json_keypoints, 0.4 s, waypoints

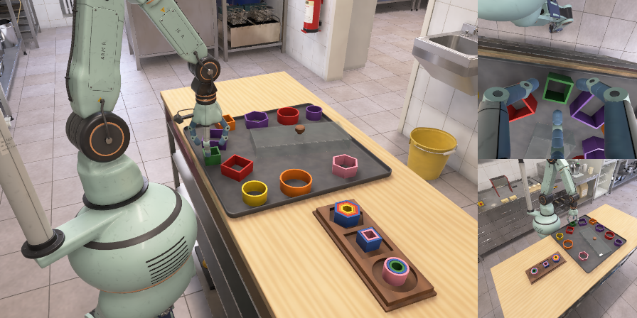R -52 -321 66, 0 0 -100, 69 -73 0, 67, tips 0 -42 147, 36 21 146, -36 21 147. Base. Camera -838 340 705, 58 -59 -56, -72 -70 -1
{"arm": {"points": [-52.0, -321.2, 185.6, -81.8, -289.6, 65.5, -21.8, -352.9, 65.6], "thumb": [0.0, -41.9, 146.7], "index": [36.0, 20.6, 146.3], "middle": [-35.8, 21.0, 146.8]}, "base": [0.0, 0.0, 0.000]}

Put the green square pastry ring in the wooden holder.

{"arm": {"points": [-46.8, -325.3, 173.5, -76.7, -293.5, 53.4, -16.4, -357.1, 53.5], "thumb": [0.0, -42.3, 146.2], "index": [36.0, 20.6, 146.2], "middle": [-36.0, 21.2, 146.8]}, "base": [0.0, 0.1, 0.000]}
